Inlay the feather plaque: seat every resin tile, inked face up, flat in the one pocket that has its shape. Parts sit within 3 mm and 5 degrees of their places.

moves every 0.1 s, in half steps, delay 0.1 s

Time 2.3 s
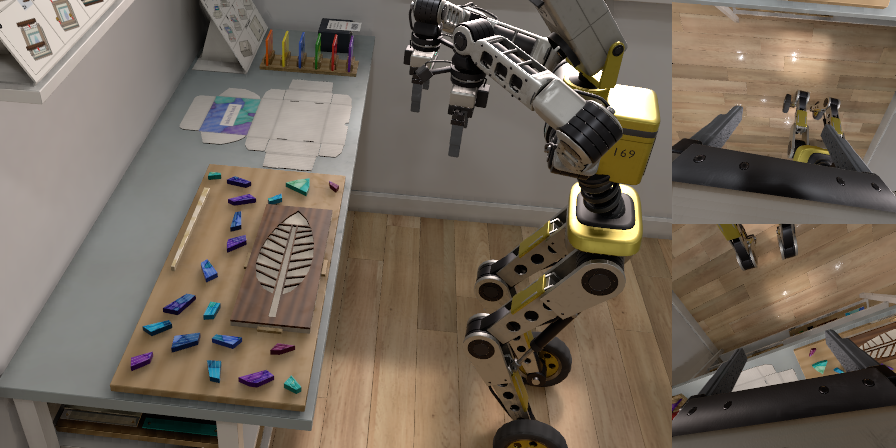C537 R555708649500600500473500404110e586684706 L566695581500600501527499596110e609655524

hold
R500496500 L500496500
R500482500e500482500 L500482500e500482500
R500466500e500464500 L500466500e500464500
R500452500e500454500 L500452500e500454500
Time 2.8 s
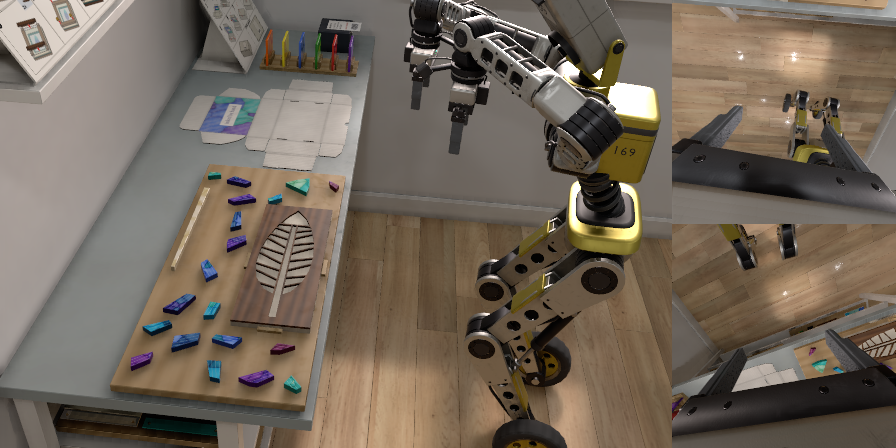C537 R555703649500600500473500404110e586680706 L566691581500600501527499596110e609652524

R500446500e501450498 L500446500e501452503
R500448500e501452498 L500448500e501454503
R500456500e500458500 L500456500e500458500
R500460500e500460500 L500462500e500460500
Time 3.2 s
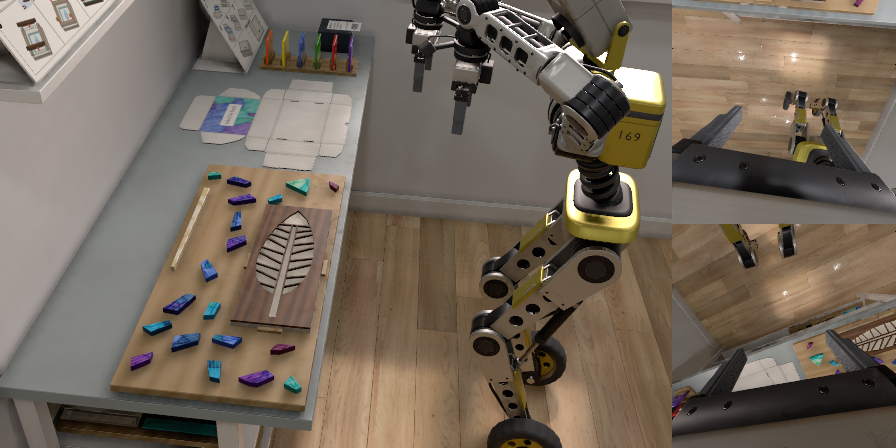C537 R555693649500600500473500404110e587670706 L566680581500600501527499596110e609642525

R500462500e500460500 L500462500e500460500
R500470500e499466502 L500468500e499462497
R500484500e498478503 L500482500e498474496
hold
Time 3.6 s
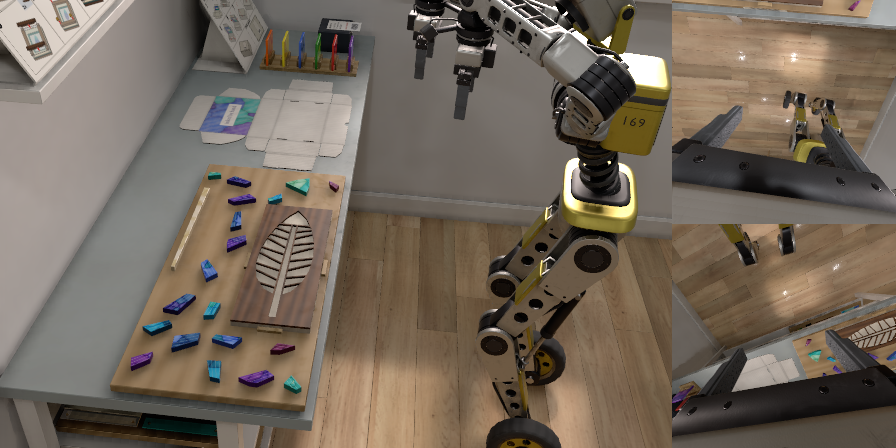C537 R555686649500600500473500404110e586663706 L566673581500600501527499596110e609634524

hold
L500500500
hold
hold
B500500504
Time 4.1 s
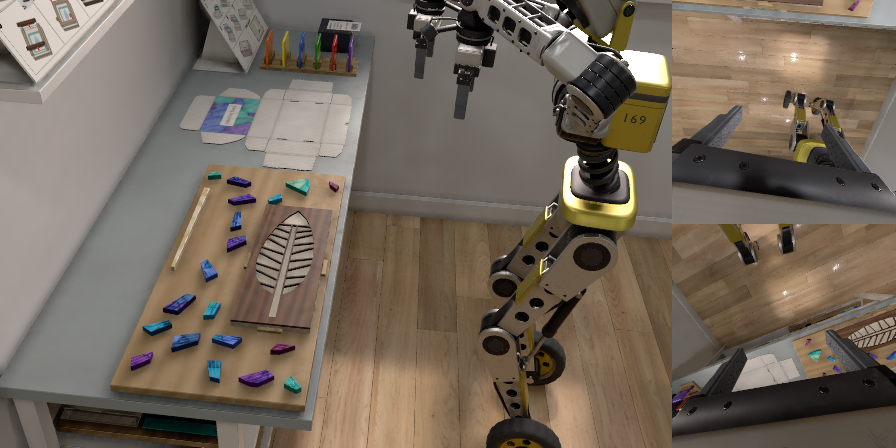C537 R555687649500600500473500404110e586663706 L566674581500600501527499596110e609634524

B501500511
B503500521
B504500530
R498500499 B505500539
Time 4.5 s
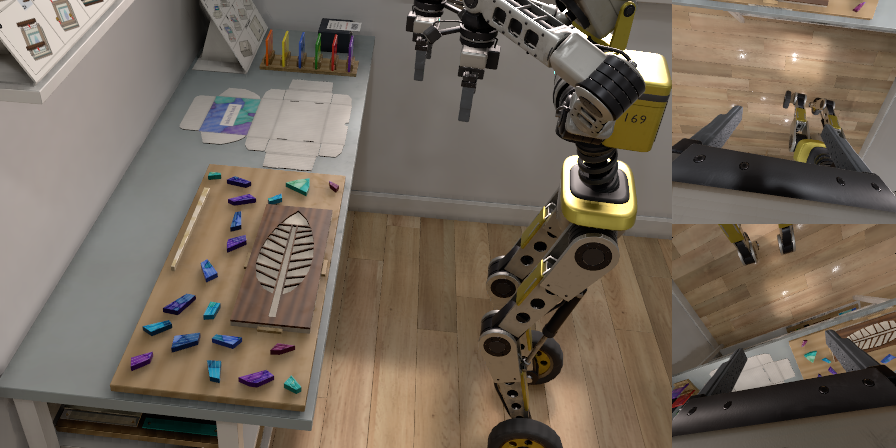C537 R553687644500600500478500402110e581663703 L568674576500600501521499598110e614634522

L501500498 B506500548
B507500556
R499500497 B508501562
B508501568
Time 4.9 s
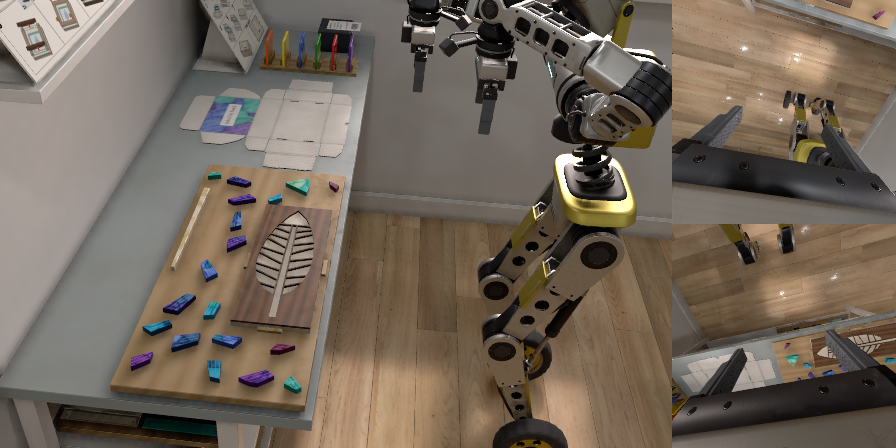C537 R549686628500600500494500400110e568663690 L575674564500600501505499600110e629635518

L501500498 B509501573
B510500578
B510501580
R500500500 B510501582
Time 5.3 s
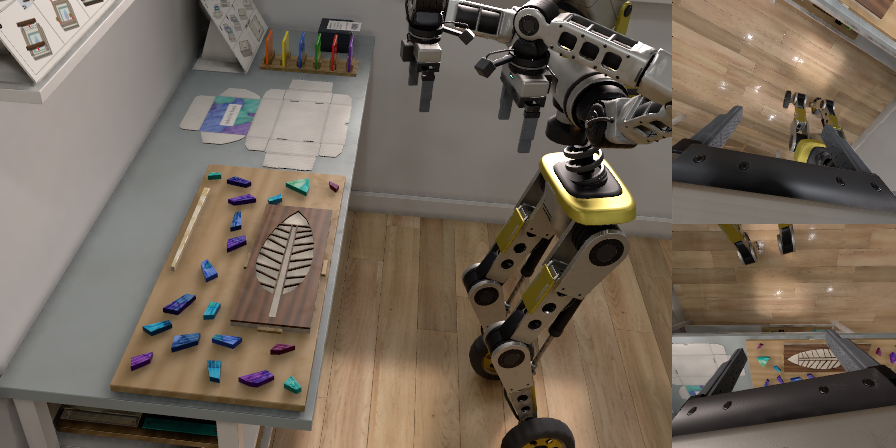C537 R548687605500600500517500401110e553663670 L589674548500600501483499598110e651635515

B510501583
B510500583
B510501580
B510501577
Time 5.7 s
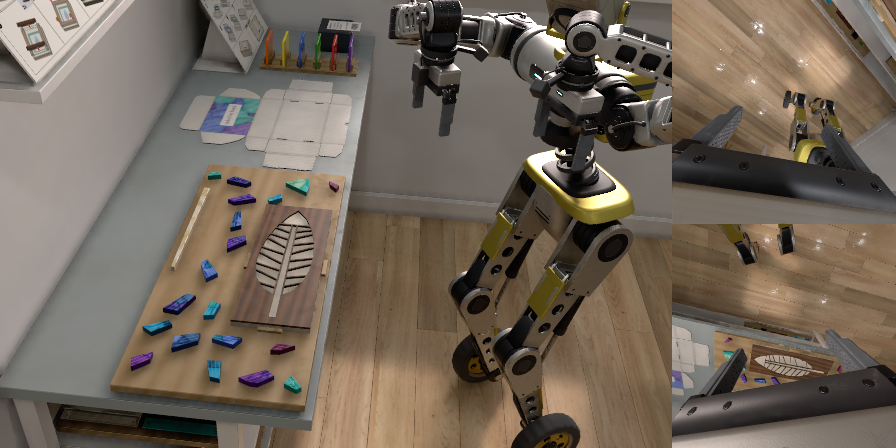C537 R554686581500600500541500409110e542663645 L607674536499600501459499591110e675635519

B509501574
B508500569
B508500563
B507500556
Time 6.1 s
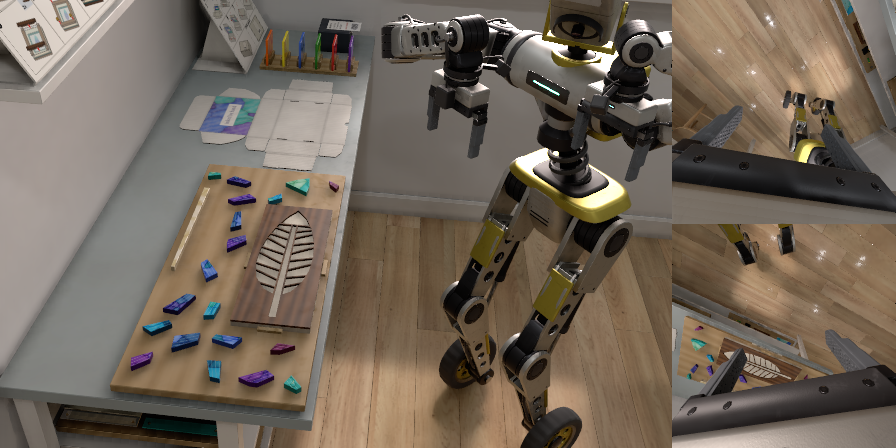C537 R563686562500600500559500419110e538663622 L624674529499600501441499581110e694635526

B506501549
B505501541
R499500502 B504500532
L497500501 B503500522
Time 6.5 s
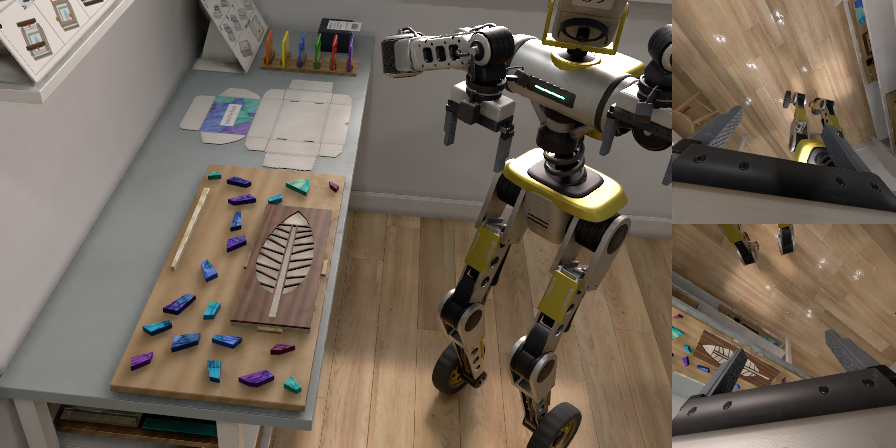C537 R570686551500600500568500427110e538663608 L635674526499600500431499573110e705635533

B501500513
R499500502 B502500505
L500500500 B508500500
B518500499
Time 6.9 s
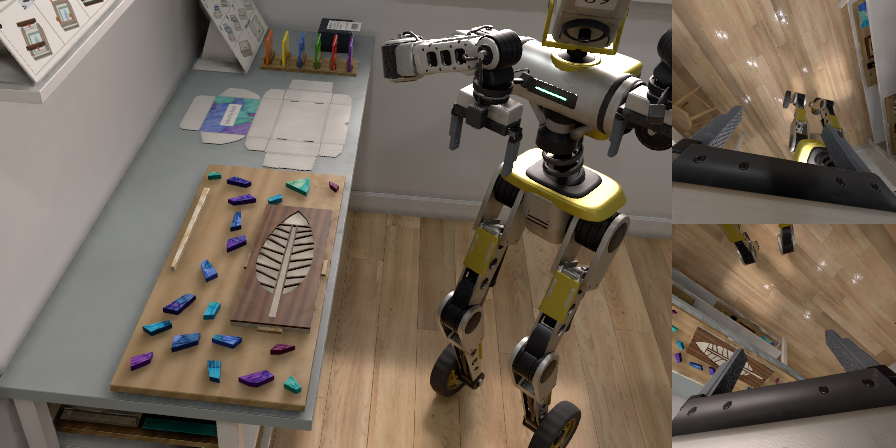C537 R571686549500600500570500429110e537663605 L636673525499600500430499571110e706634533

B530500500
B541500500
B549500500
B556500500
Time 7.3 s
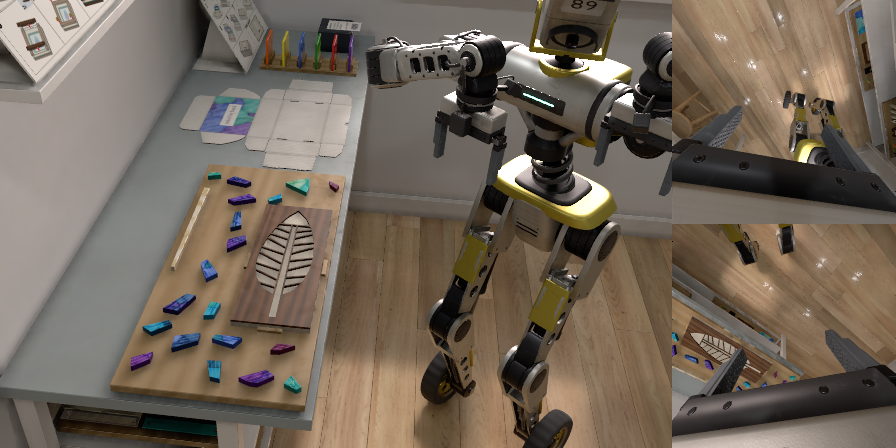C537 R559686538500600500570500429110e526663594 L624674514499600500430499571110e694634522

B562500500
B566500500
B567500500
B567500500
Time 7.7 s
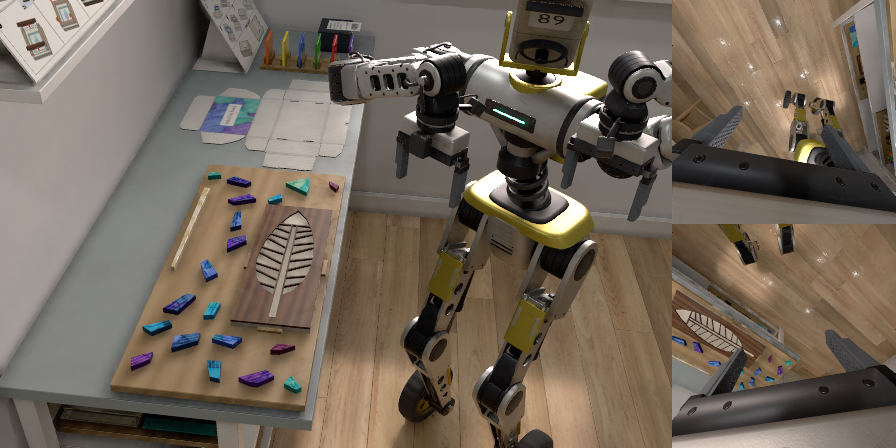C537 R539687518500600500570500429110e506663574 L604674494499600500430499571110e675634503

B565500500
B562500499
B557500499
B549500500
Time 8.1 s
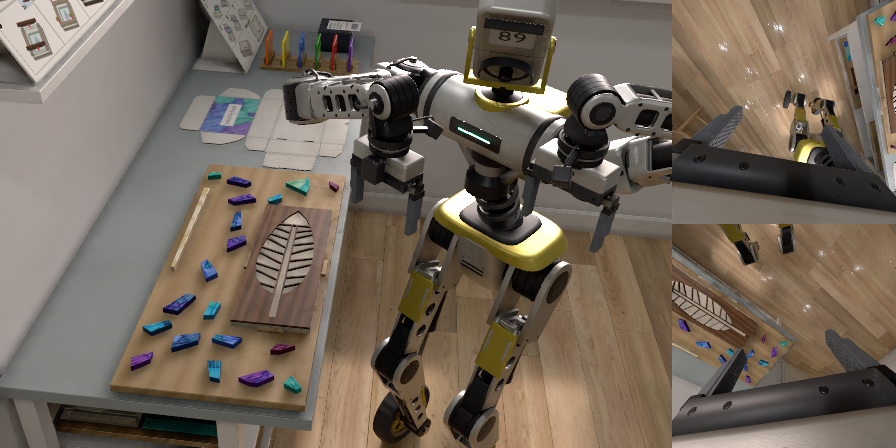C537 R520687500500600500570500428110e487663556 L585674475499600500430499571110e655634484

B540500500
B531500500
B521500500
B509500500
